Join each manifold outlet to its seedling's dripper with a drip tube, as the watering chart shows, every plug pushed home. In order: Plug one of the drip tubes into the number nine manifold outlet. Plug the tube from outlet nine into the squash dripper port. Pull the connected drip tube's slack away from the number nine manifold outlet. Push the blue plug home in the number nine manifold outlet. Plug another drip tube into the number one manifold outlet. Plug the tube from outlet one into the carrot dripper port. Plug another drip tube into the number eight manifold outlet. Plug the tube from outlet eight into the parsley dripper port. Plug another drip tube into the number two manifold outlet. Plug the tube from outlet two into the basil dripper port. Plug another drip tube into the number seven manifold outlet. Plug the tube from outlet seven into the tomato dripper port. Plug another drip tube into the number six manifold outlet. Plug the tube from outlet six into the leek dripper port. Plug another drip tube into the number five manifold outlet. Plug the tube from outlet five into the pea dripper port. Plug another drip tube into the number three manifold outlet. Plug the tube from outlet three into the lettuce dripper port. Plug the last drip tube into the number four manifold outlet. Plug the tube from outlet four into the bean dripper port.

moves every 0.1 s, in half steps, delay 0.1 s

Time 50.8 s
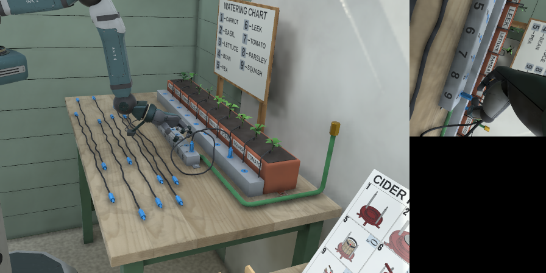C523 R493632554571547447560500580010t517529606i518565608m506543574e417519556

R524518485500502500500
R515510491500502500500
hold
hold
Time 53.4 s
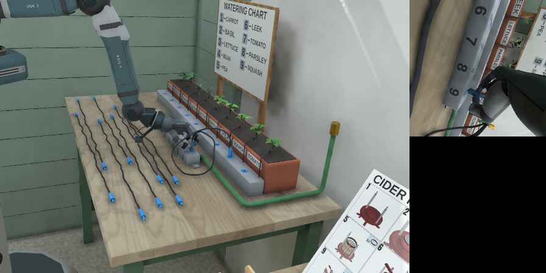C523 R499636550569547445562500578001t518534606i518557607m507544564e418524554

R498512498t503521487i505480486
R498514498t503521488
R496518499
R495522497
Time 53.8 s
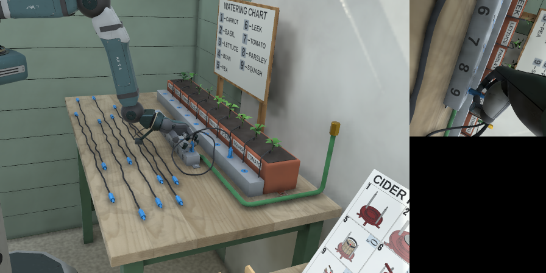C523 R498636550570545445562499579001t517535605i519557607m506544563e418526554

R495522497
R495524497
hold
hold
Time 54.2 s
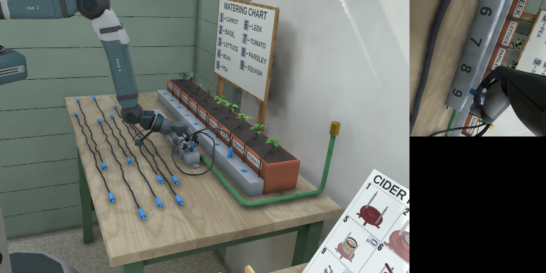C523 R498637550571545445562498579000t516536605i518557607m506544563e419527554

R497520496t504519489i504480487
R498512498t502510496i502490495
R500504500t500499500i500499500
R500502500t500497501i500502500
R500502500t500496500i500504499
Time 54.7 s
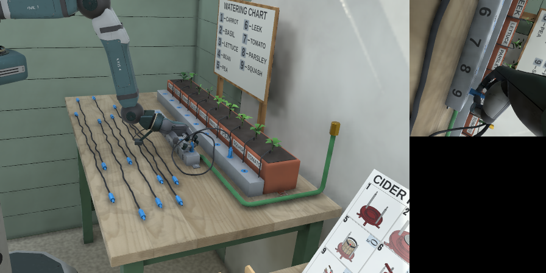C523 R498637550570546445562499579002t516534606i518558608m506544563e418526554

R493488505498498500500t500494501i499506499m500499503
R486468511t501494502i499506500m500500506
R479444516500498500500t501498501i499504501m500500507
R477426517500496500500t502501500i500501501m500500506
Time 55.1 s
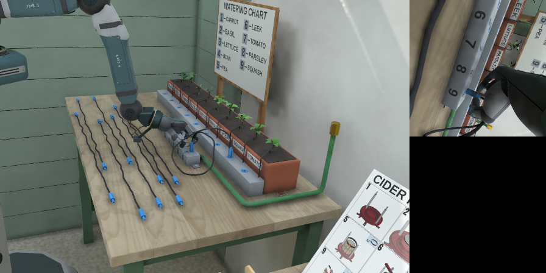C523 R497633551571545446561500579010t516529606i518564607m506544566e418522555

R482404512m500500505
R489384506i500499500m500500504
R494372499
R494374489502504502500
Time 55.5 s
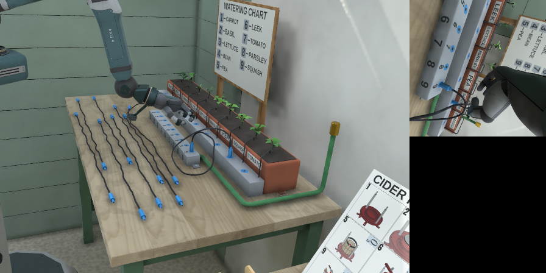C523 R493613555572545447559500581010t518529606i518565608m506544573e410503556

R492396459512514510500
R489428423522526518500
R488472394532536527500
R488512382539544531500
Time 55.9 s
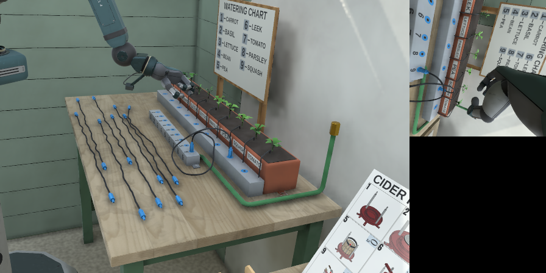C523 R490591546563555445567497574010t518530606i517565608m507544574e397483552

R488558394534542526500
R490592414524532518500
R493616440514522510500
R494624458507514505500
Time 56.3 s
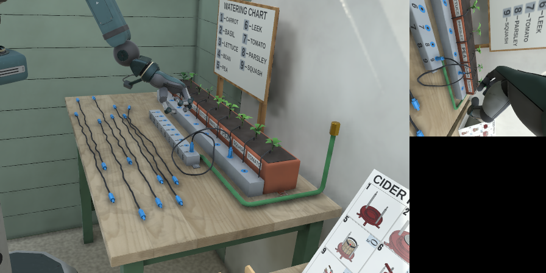C523 R487605523534578448587496550010t518530606i517565608m507544574e402490540

R494624471502508502500
R496616478
R497598484498502500500
R498580488
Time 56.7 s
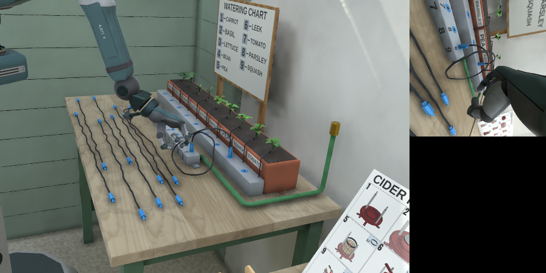C523 R486627518529580448589497545010t518530606i517565608m507544574e410504536

R497558493500502498500
R497540496
R500520500
hold
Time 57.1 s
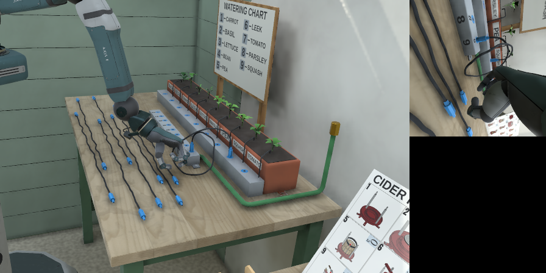C523 R485640516529580447590496544010t518530606i517565608m507544574e414516534

hold
R500502500
R500504498
R501518494
R502530489500502500500
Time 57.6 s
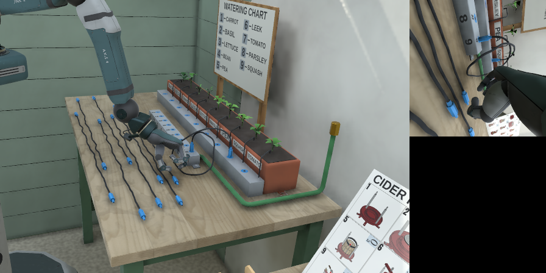C523 R485641516529580447590496544010t518530606i517565608m507544574e415517534

R502532491
R503526495
R506516501
R513504506500498500500
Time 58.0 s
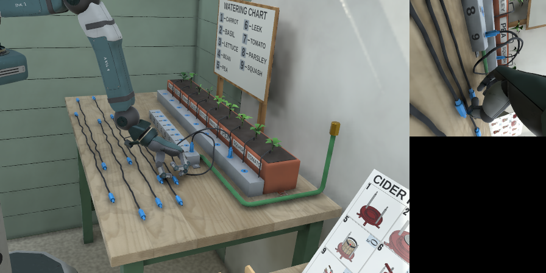C523 R486647514528580447590496543010t518530606i517565608m507544574e416522533

R516502507
R514504508
R502514502
R491524498
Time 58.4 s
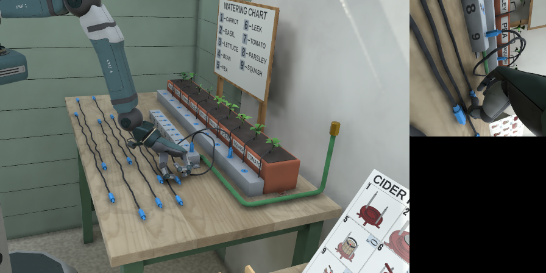C523 R489648515529580447590496544010t518530606i517565608m507544574e416523534

R491518498
hold
hold
Rt501498501
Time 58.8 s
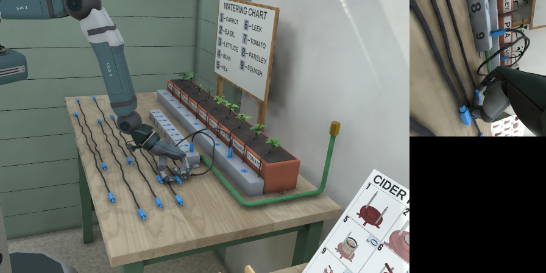C523 R488650515529580447590496543009t517531606i517565608m507544574e417525534

Rt501503501i501495500
hold
R498508500i501495500
Rt501503500i501495500
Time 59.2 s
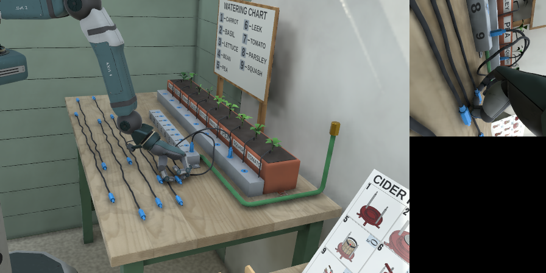C523 R487650515529580447590496543006t517532606i518562608m507544574e417525534

Ri500495500
Ri500495500
Rt501501499i500497499
Rt501505498i501494497m500500497
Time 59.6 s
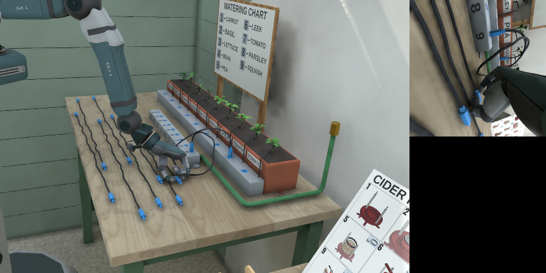C523 R488650515529580447590496543003t517533606i518559608m507544574e417525534

Rt502509496i502491495
Rm500500497
Rm500500497
Rm500500497
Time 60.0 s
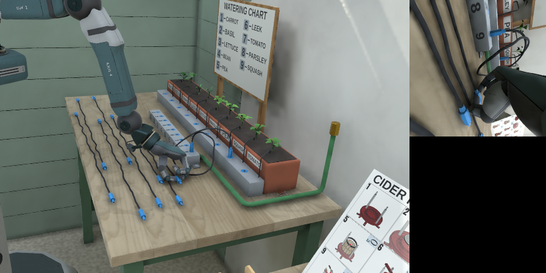C523 R488650515529580447590496543002t517534606i519558608m507544569e417525534

Rm500500497
hold
Rm500500497
R496506501t502510495i502489494m500500497
R496496501t502511495i502488494m500500497
R496480503t502512494m500500497
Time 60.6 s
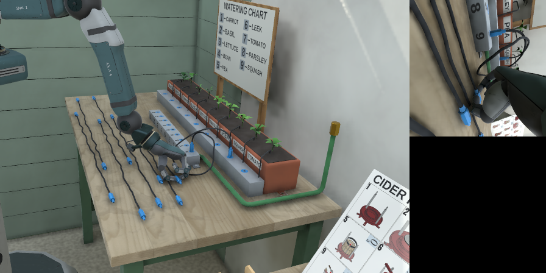C523 R487650515529580447590496543002t518534606i519558608m507544565e417525534

R498456509502500500500t501510495i501489494m500501498
R495436515508504498500t501507497i501493496m500501498
R491420526519512494500t501505498i501494497
R489408539531520490500t500507497i501493497
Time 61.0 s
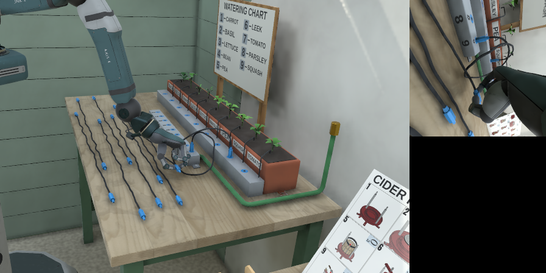C523 R486639517529582450591493541003t518534606i518558608m507545563e415517535

R489398549542526488500t500508496i501492496
R486396556551530488500t501509495i502491495
R484404564553530488500t501510495i502489494
R482414577553528488500t501512494i502488493
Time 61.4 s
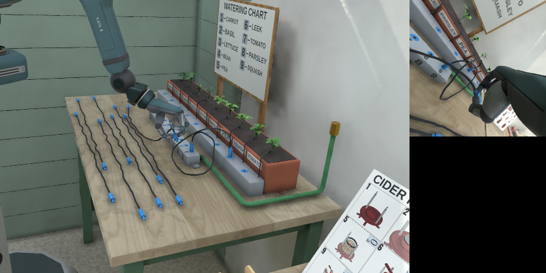C523 R484617529529592473595475517003t518534606i519558608m507545562e407497540

R479430592553522490500
R475444605551518492500t502512494
R475460613548512493500
R474472617546508495500
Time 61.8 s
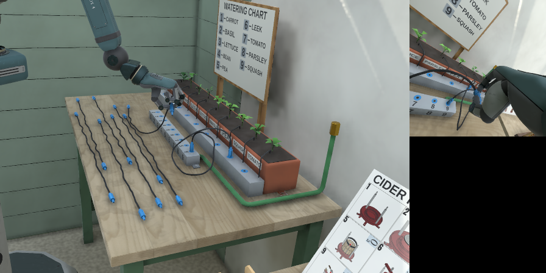C523 R479602551534594504594466490003t518534606i518558608m507545562e398484548

R472484621542504498500
R471490624541502500500
R471496626539500501500
R471500626537498501500
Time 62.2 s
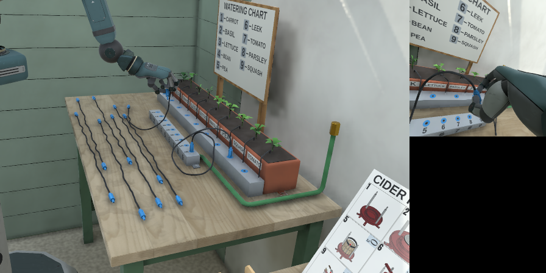C523 R473598577536588532593470477003t518534606i518558608m507545562e394481558

R473504625535496503500
R471510626536496505500
R471514626536494507500
R471518626534494510500
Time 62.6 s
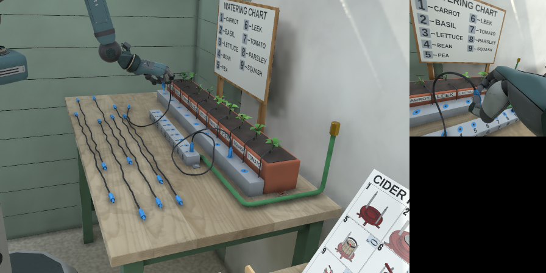C523 R467598604532577555594480473003t518534607i518558608m507545562e394483569

R471524624532494510500
R472534621531494510500
R475552613529494511500
R476570600525496512500
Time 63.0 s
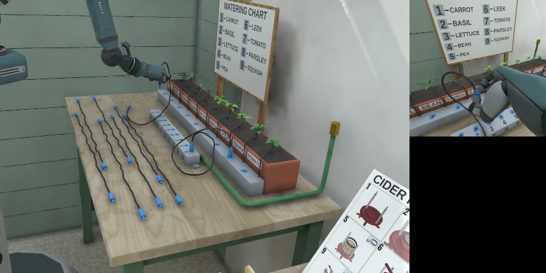C523 R461605634523562575596496474003t518534607i518558608m507545562e396494586

R483590569516496507500
R491600538509498502500
R495592517504498501500
R498576509
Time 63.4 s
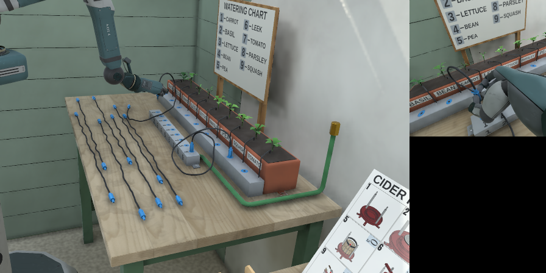C523 R458622644519557580597501476003t518534607i518558608m507545562e400508594

R498554502
R500536500t501509496i502491495
R500518500t500505497i501494496
hold
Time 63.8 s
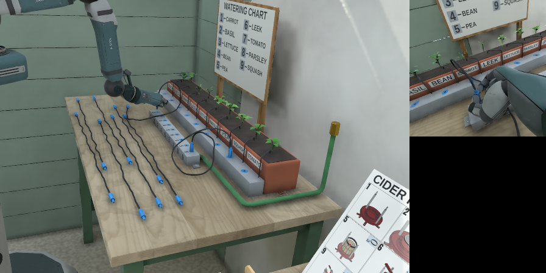C523 R458632645519556580597502476003t518534607i519558608m507545562e403519597

hold
Ri501494497
hold
hold
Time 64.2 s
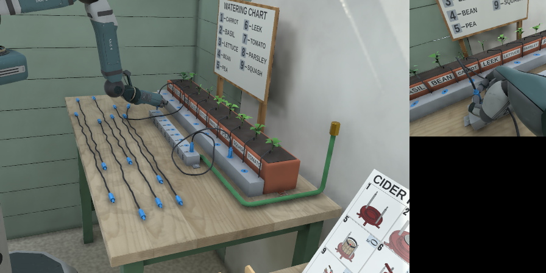C523 R458632645519556580597502476003t518534606i518558608m507545562e403520597

hold
R500504500
hold
R500502500
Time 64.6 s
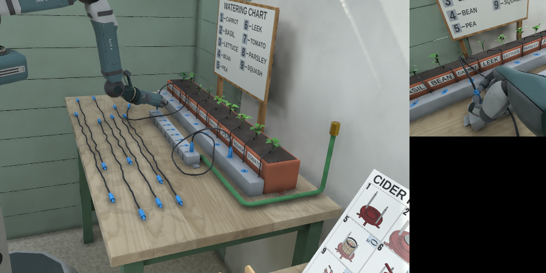C523 R458633645519556580597502476003t518534606i518558608m507545562e403520597

hold
hold
hold
hold
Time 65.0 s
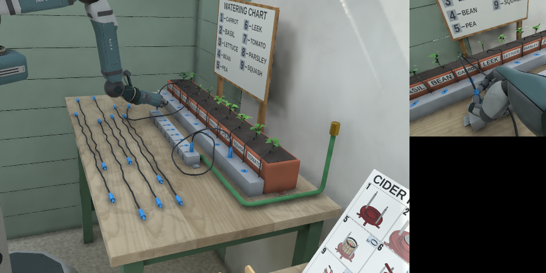C523 R458633645519556580597502476003t518534606i518558608m507545562e403520597

hold
hold
hold
hold
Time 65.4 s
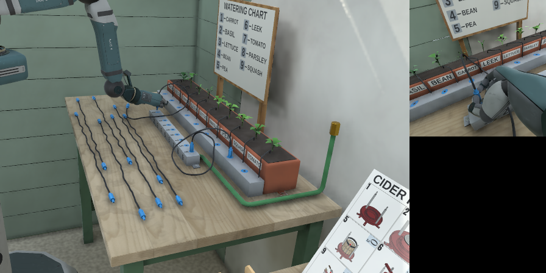C523 R458633645519556580597502476003t518534606i518558608m507545562e403520597

hold
hold
hold
hold
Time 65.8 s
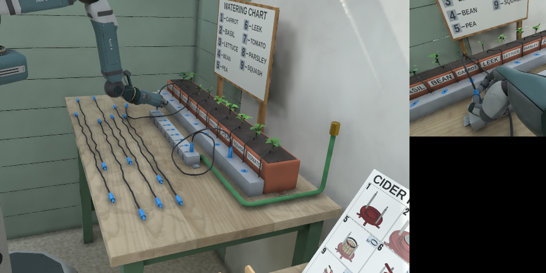C523 R458633645519556580597502476003t518534606i518558608m507545562e403520597

hold
hold
hold
hold
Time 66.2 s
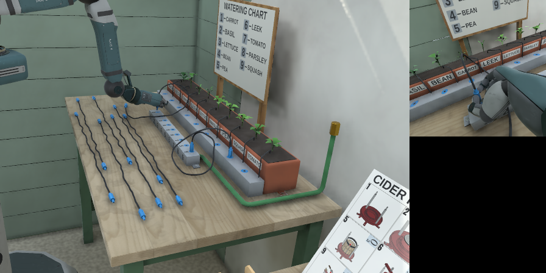C523 R458633645519556580597502476003t518534606i518558608m507545562e403520597

hold
hold
hold
hold
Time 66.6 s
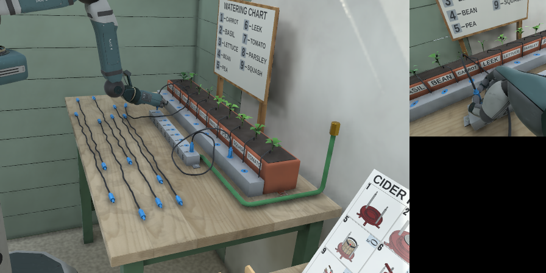C523 R458633645519556580597502476003t518534606i518558608m507545562e403520597

hold
hold
hold
hold
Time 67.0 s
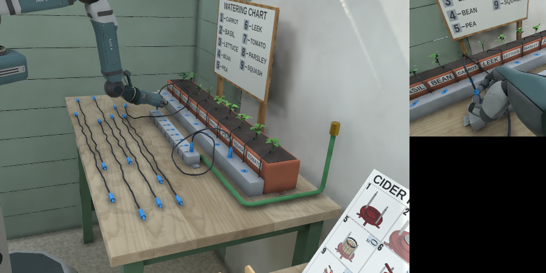C523 R458633645519556580597502476003t518534606i518558608m507545562e403520597

hold
R502508502
R507516503
R504516501
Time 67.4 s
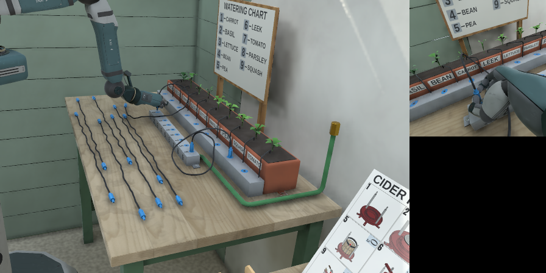C523 R458633646519556580597501476003t518534606i518558608m507545562e403521597

R502512500
R500510500499498496500
R498510500497496493500
R498510498497498493500
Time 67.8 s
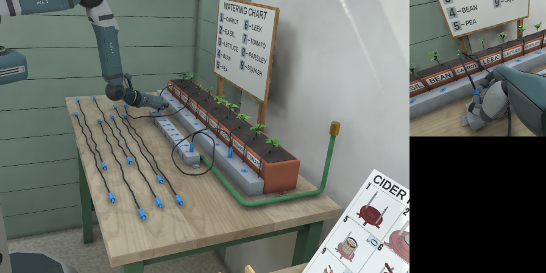C523 R459636646519557580597499477003t518534606i518558608m507545562e404523597

R498510498499498494500t500506497i502493496
Rt500508496i502492495
Rt500509496i502491495
Rt499510495i501490494
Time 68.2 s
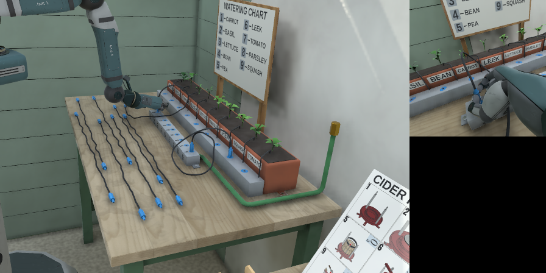C523 R458636646520557580597496478003t519534606i519558608m507545562e404525598

Rt499511495i501489494
Rt500512494i502488493
hold
hold
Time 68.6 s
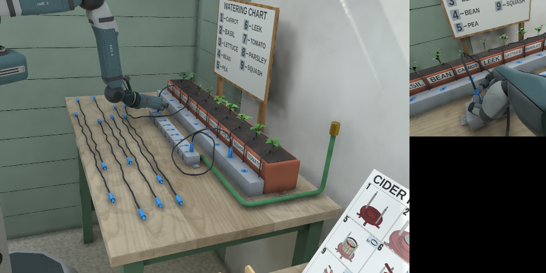C523 R459636646520557580597496478003t519534606i518558608m507545562e404525598

hold
hold
hold
hold
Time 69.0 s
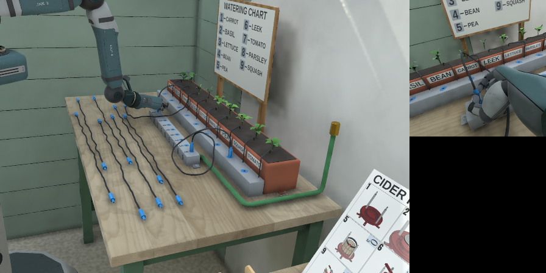C523 R458636646520557580597496478003t519534606i519558608m507545562e404525598

hold
R498506500t500515492i502486492
R498508500t501521488i504481487m500500501
R496512501t501522487i504480486
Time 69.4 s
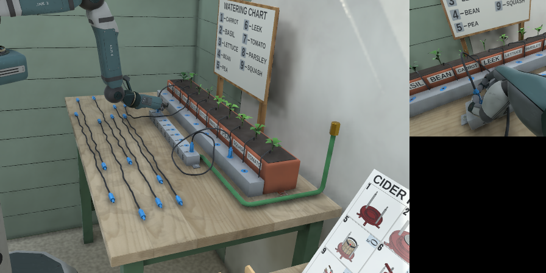C523 R458636646520556580597496478003t519534606i519558608m507545562e404525598

R494518499498500500500t501522486i504479486
R494522499
R493526497
R491530498
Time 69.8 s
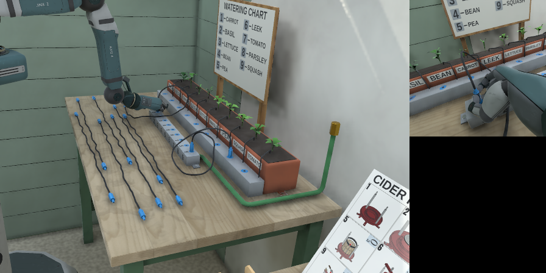C523 R458638645521556580598495478002t519534606i519558608m507545563e404526598

R491532498
hold
R491522498498500502500
hold
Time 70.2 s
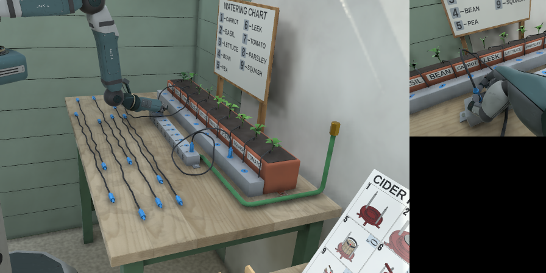C523 R458639646521556580598494479002t521535606i519558608m507545563e404528598

hold
hold
hold
hold
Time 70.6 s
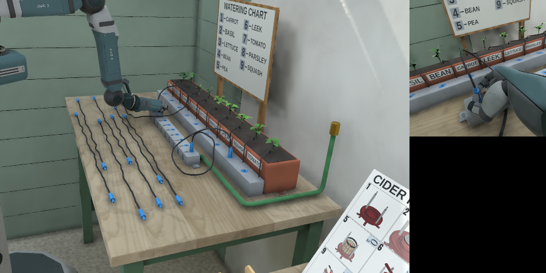C523 R458639646521556580598494479002t521535606i519559608m507545563e404528598

hold
hold
hold
hold
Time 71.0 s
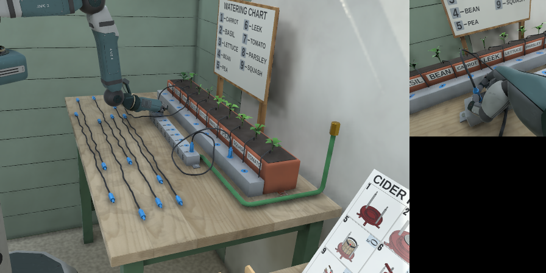C523 R458639646521556580598494479002t521535606i519559608m507545563e404528598

hold
hold
Rt500520488i503479486m500500499
R496512499t500510495i502489494
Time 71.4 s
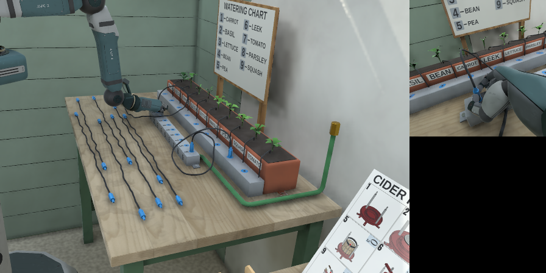C523 R458639646521556580598494479002t521535606i519559608m507545563e404528598

R498504500t500499500i500499500m500500501
R500502500t499497500i499502500m500500501
R500498498t500495500i499504500
R498486492t499494502i499506500m500499503
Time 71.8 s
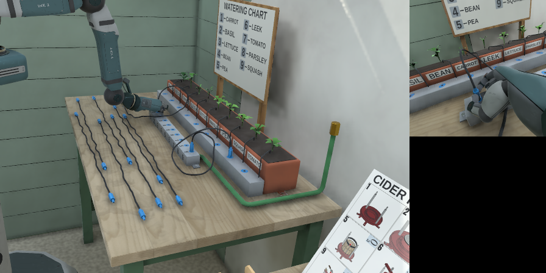C523 R458639645520557580598495479004t521533606i519560609m507545564e404527598

R497470482500502500500t498496500i499506499m500499506
R493450475500504500500t497499500i498503499m500500506
R493430473m500500506
R496408478500502500500i499499500m500500505
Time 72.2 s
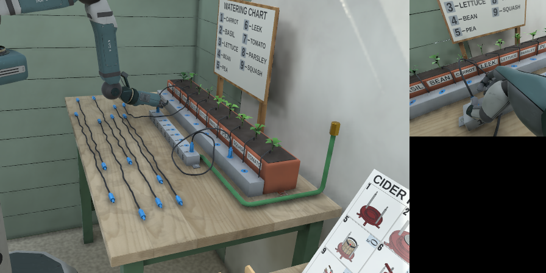C523 R457630641522557579597495477011t518529606i518566608m507544569e404520596

R495390487500502500500
R490382500498498500500
R480386514494494501500m500500501
R455422541483482505500
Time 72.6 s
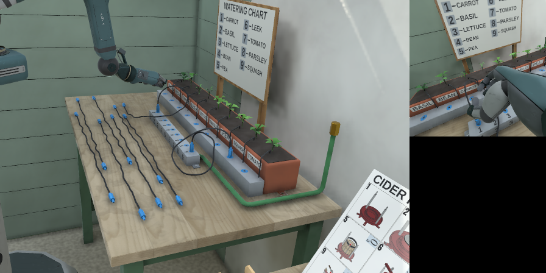C523 R455606639522558578597495477010t518529606i517565608m507544573e397499590

R430468568473472507500
R418510583467464506500
R417540585465460507500
R420560581465462507500
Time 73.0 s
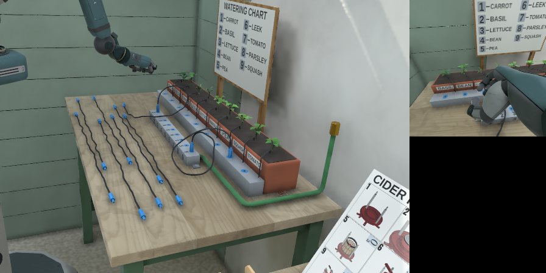C523 R440601653503574567600497499010t518530606i517565608m507544574e385486591

R425572576468462504500
R433588566476468503500
R445600553484476503500
R459606539490484502500
